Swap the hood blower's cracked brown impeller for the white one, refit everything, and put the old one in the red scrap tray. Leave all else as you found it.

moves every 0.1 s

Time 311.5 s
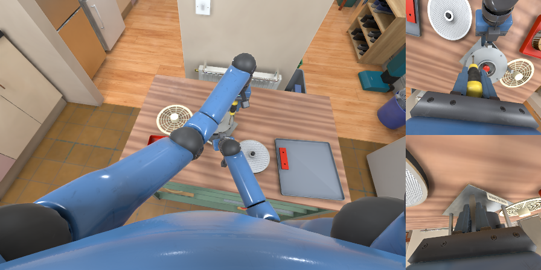C561 R522711354489580559402500482015e555655244 L534663367499600501400499502027e490616301 E499561

L499500500500446500500
L499500500500445500500
L500499500500445500500
L500499499500446500500
L500499499500446500500
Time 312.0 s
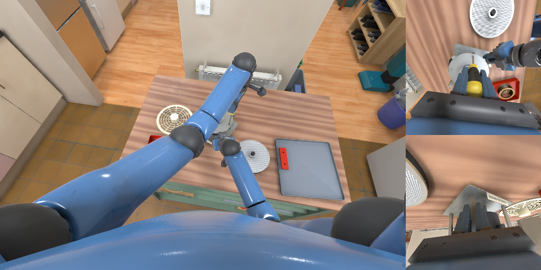C561 R522711354489580559402500482015e555655244 L534663367498600499458499409027e490615302 E499561

L500500500500448500500
L500502500500462500500
L500504499500482500500
L500503499500513500500
L500502499500541500500
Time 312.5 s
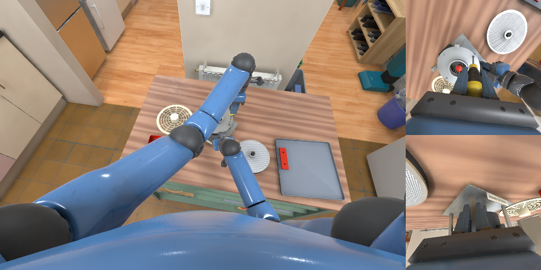C561 R522711354489580559402500482015e555655245 L534664367499600499502499400027e490615302 E499561

L500502500500553500500
L500502500500555501500
L500502500500556501500
L500502500500556500500
L500502500500556500500
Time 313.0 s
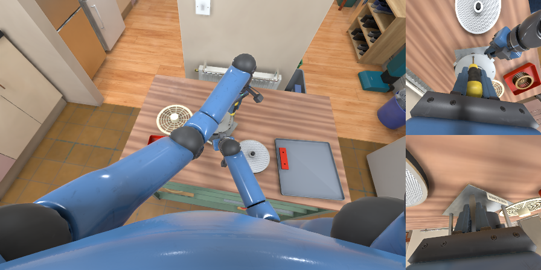C561 R522711355489580559402500482015e554655245 L534664367499600501416499446027e490616301 E499561

L500502500500556500500
L500502500500556500500
L500502500500556500500
L500502500500556500500
L500502500500556500500
